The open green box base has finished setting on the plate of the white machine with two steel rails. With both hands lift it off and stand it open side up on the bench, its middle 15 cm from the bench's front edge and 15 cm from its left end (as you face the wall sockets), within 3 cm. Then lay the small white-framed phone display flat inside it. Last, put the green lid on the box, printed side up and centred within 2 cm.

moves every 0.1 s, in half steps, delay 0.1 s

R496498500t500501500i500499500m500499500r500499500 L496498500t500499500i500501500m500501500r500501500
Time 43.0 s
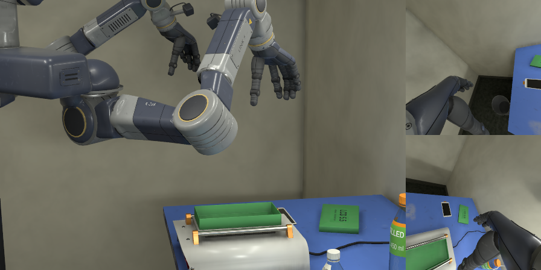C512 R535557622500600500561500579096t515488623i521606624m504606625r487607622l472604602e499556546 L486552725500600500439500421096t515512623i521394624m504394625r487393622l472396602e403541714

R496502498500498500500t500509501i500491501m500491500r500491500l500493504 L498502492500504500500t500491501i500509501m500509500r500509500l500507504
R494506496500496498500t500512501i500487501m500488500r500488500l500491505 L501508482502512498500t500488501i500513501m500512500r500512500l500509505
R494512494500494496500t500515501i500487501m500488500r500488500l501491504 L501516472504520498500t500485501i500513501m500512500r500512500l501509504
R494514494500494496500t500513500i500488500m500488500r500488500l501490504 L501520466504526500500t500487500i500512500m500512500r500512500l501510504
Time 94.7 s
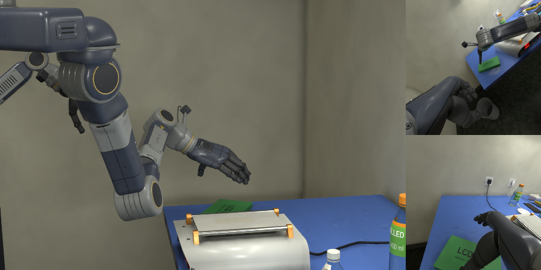C512 R514621693531585542591486460096t521471615i521608623m504609625r487610621l472604602e462611610 L419591715511599500401511497024t515473624i521434625m504434625r488434621l472431609e329592705

done
